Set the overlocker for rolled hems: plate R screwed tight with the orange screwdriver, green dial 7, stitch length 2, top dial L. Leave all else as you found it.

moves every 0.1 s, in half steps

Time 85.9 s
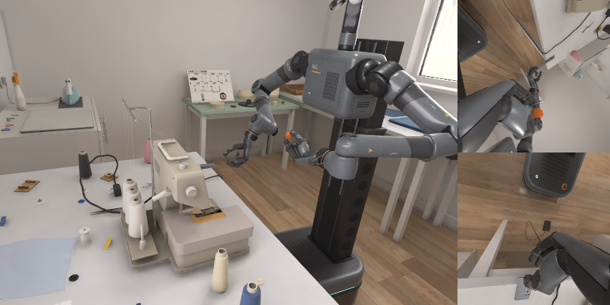C522 R507635561407537491538589473026t517524624i525567625m506567624r487540566e548569652 L558580490456445570522417448006t517469623i525437625m506455564r486457556e674564456

R507526508518466542500t500503500i500499500m500499500r500500501
R496526503518466542500t500505499i500497499m500498499r500500499
R491526500519464543500t500499501i500502501m500501501r500500501
R490524497518466540500 Lt504490497i499513495
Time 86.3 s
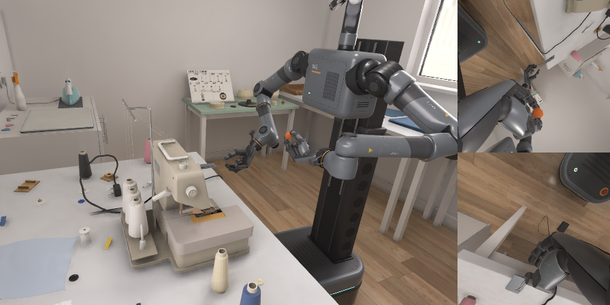C522 R506639560405510470513599493021t517528623i525566625m506566624r487540566e551572652 L558580490456445570522417448006t517469623i525437625m506455564r486457556e674564456

R482520496514474531500
R475512492510482520500
R472504489504490511500
R473500487
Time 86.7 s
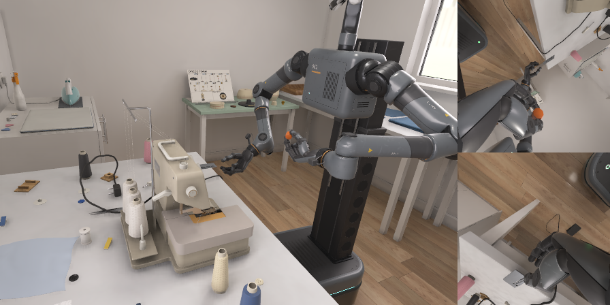C522 R501641558409499459499600500023t517527624i525567625m506567625r487540567e550573649 L558580490456445570522417448007t518470623i525438624m506455564r486457556e674564456

R482500491500500500500
hold
R499500502
hold
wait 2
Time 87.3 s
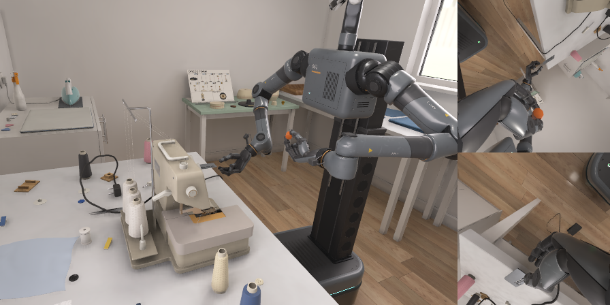C522 R500641557409500460500600500023t517527624i525567625m506567625r487540567e549573648 L558580490456445570522417448007t518470623i525438624m506455564r486457556e674564456

R490500497 Lt502487497i499511496
R479500492
R474500490
R474502490
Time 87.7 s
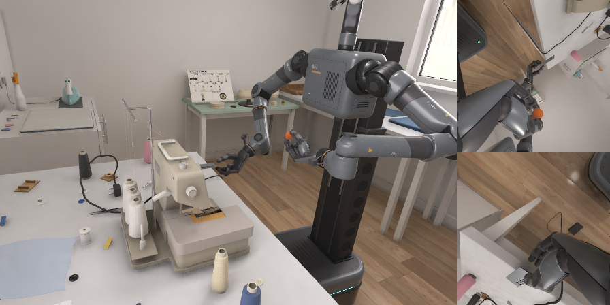C522 R496641556408500460500600500023t517527624i525567625m506567625r487540567e547574647 L558580490456445570522417448006t517469623i525438624m506455564r486457556e674564456

R474500490
R478500491
R485500495
hold
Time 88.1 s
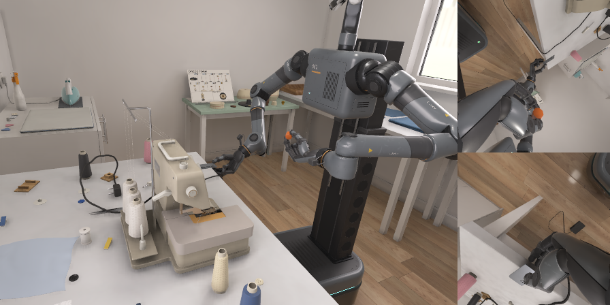C522 R491642554409500460500600500023t517527624i525567625m506567625r487540567e546574645 L558580490456445570522417448006t517469623i525438624m506455564r486457556e674564456

hold
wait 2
Rt500507500i499493500m500495500
hold
Rt500506500i499493500m500495500
